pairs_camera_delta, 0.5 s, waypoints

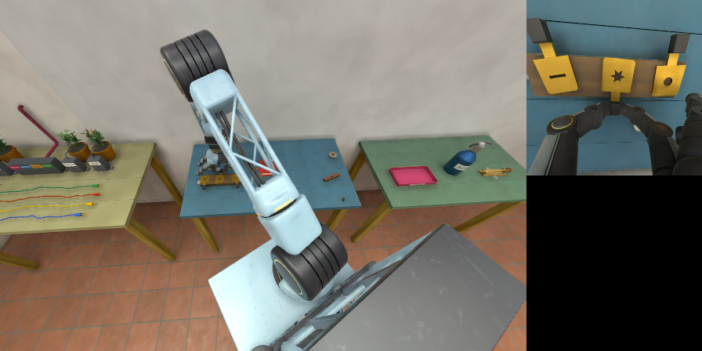R -238 -32 1133, -8 54 84, -99 1 -11, 11, tips 0 -19 175, 30 118 163, 0 16 178, -30 118 163. Camera 924, 0 -60 -80

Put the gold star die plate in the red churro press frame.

position x=+12 y=-8 z=-40 grip=-11 thumb thumb_x=+0 thumb_y=+28 thumb_z=-14 index index_x=+0 index_y=-15 index_z=+10 middle middle_x=+0 middle_y=-43 middle_z=-27 ring ring_x=+0 ring_y=-15 ring_z=+10
